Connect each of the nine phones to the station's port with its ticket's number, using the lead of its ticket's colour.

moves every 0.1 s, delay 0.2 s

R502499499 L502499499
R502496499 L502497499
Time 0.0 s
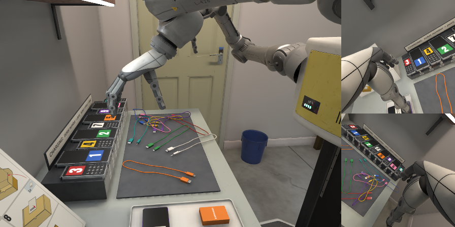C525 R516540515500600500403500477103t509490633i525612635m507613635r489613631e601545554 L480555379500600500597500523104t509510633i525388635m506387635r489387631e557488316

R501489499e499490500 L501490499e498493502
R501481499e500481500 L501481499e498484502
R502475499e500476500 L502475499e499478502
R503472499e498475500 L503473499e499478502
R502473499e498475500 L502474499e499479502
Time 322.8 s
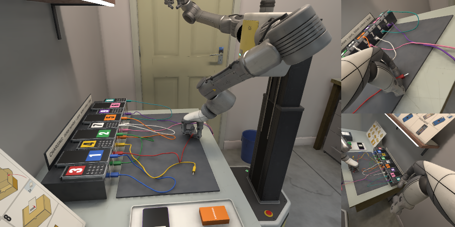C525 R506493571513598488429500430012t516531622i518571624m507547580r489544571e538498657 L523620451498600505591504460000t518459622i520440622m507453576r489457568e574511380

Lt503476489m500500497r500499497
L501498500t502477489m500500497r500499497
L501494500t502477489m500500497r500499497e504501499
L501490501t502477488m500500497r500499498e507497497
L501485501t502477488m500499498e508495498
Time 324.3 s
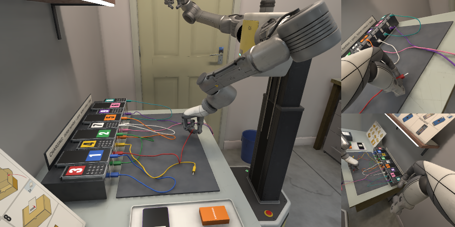C525 R506493571513598488429500430012t516531622i518571624m507547580r489544571e538498657 L523615451497600505591504460000t518459622i519440623m507451568r489453560e578510379

Lt503477488
Lt502477488
Lt502477488
L500496500500498500500t502477488
L497487495500493500500t502477488
L493476489500487500500t502477488
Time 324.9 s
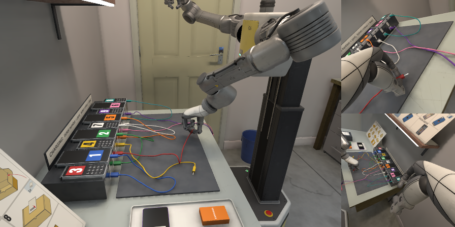C525 R506493571513598488429500430012t516531622i518571624m507547580r489544571e538498657 L523615451498600505592504460000t518459622i520440623m507451568r489453560e578510379

L490465483499481500500t502477488
L487457480499476500500t502477488
L485452478500474500500t502477488
L484452477500473500500t502477488
L482455474499472499500t502477488
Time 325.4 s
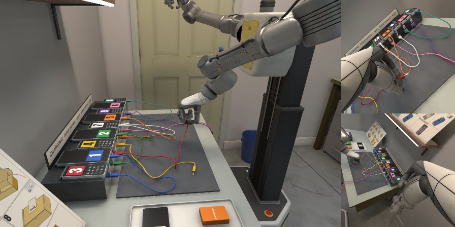C525 R506493571513598488429500430012t516531622i518571624m507547580r489544571e538498657 L518598443496600503600504491000t518459622i520440623m507451568r489453560e585502378

L479461471499471499500t502477488
L475472465500471499500t502477488
L471483459500471499500t502477488
L469492455499472499500t502477488e481503503
L468498455499472500500t502477488e476505504
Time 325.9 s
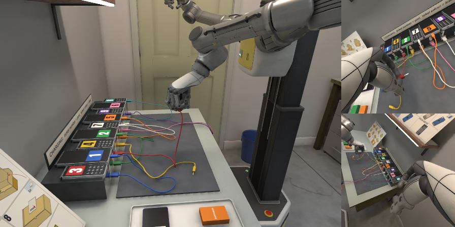C525 R506493571513598488429500430012t516531622i518571624m507547580r489544571e538498657 L506579427497600502591502542000t518459622i520440623m507451568r489453560e589494379

L468500454499473500500t502477488
L469500455499473500500t502477488
L468500454499473500500t502477489
L469503455499472500500t502477489
L470511457499471499500t503477488
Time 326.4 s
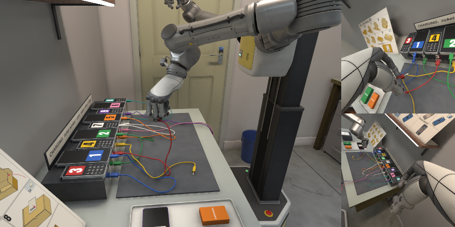C525 R506493571513598488429500430012t516531622i518571624m507547580r489544571e538498657 L489577402497600501558501581000t518459622i520440623m507451568r489453560e579497381

L472520460499471499500t503477488
L476533466499471500500t503477488
L480542472498472500500t503477489
L482544479498476500500t503477489
L483539484499482501500t503477488
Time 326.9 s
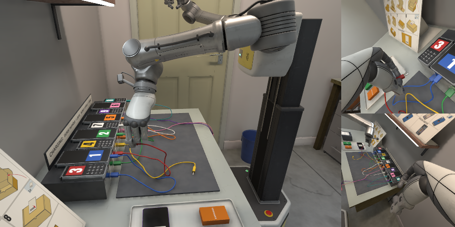C525 R506493571513598488429500430012t516531622i518571624m507547580r489544571e538498657 L475588381499600501509499600000t518459622i520440623m507451568r489453560e561507386

L483527491499490501500t503477488
L485515497t503477488
L492505500t503477488
L498501500t503477489i503519489
Lt503476489
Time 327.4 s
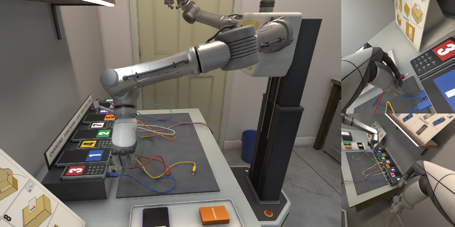C525 R506493571513598488429500430012t516531622i518571624m507547580r489544571e538498657 L465603375499600501486499599000t518459622i520440623m507451568r489453560e545520395

Lt503477488
Lt503477488
L499499501500498500500t503477488
L497499501500496499500t503477488
L496499501500495499500t503477488
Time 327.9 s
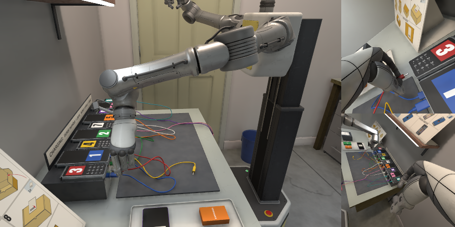C525 R506493571513598488429500430012t516531622i518571624m507547580r489544571e538498657 L465603375499600500486500599000t518459622i520440623m507451568r489453560e544521396

L496499500499496499500t503477488
L497499500t503477488
L498498500500499500500t503477488
L499498500t503477488
L498499501t503477488
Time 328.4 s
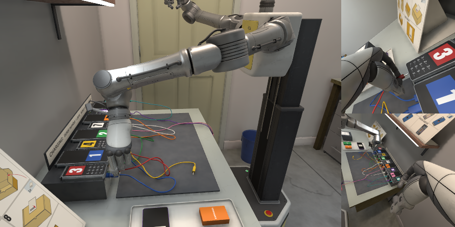C525 R506493571513598488429500430012t516531622i518571624m507547580r489544571e538498657 L463603374501600499480501598000t518459622i520440623m507451568r489453560e540522400

L498499501t503477488
L498499501t503477488
L497498500t503477488
L496498500t503477488
L495499501t503477488
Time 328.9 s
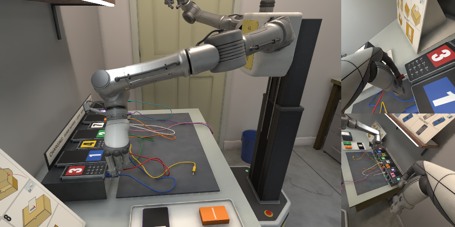C525 R506493571513598488429500430012t516531622i518571624m507547580r489544571e538498657 L461603374501600500480500598000t518459622i520440623m507451568r489453560e539523401

L494499501t503477488
L494499501t503477488
L494498500t503477488
L501499501t503477488
Lt503477488
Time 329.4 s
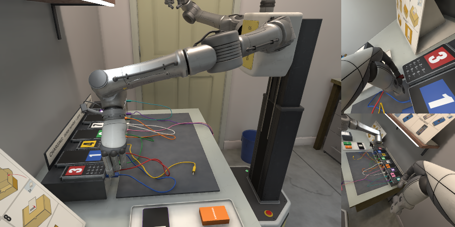C525 R506493571513598488429500430012t516531622i518571624m507547580r489544571e538498657 L459603374501600500479500598000t518459622i520440623m507451568r489453560e537524403

Lt503477488
Lt503477488
Lt503477488
Lt503477488
Lt503477488
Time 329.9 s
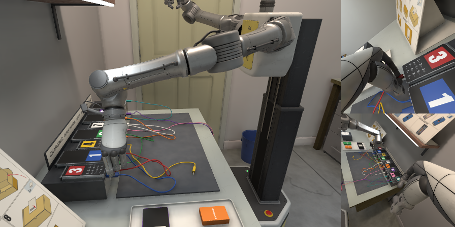C525 R506493571513598488429500430012t516531622i518571624m507547580r489544571e538498657 L459603374500600500480500598000t518459622i520440623m507451568r489453560e537524403

Lt503477488
L498498501t503477488
L497498501t503477488
L495498501t503477488
L494499501t503477488
L493499501t503477488
L493499501t503477488
